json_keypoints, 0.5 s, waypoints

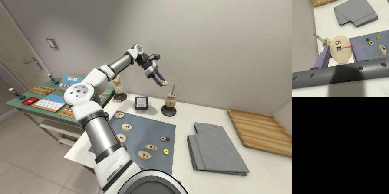R 784 -3 336, -11 -70 -71, -99 15 1, 52. Base. Head 9 40. Camera 254 13 651, 75 12 -64, 15 -99 0
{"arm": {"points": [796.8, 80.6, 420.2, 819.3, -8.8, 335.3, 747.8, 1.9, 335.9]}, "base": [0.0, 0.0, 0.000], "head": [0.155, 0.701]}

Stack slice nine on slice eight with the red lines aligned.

{"arm": {"points": [865.3, -10.0, 410.9, 886.0, -97.9, 325.9, 823.9, -90.5, 326.1]}, "base": [-0.1, 0.2, 0.000]}
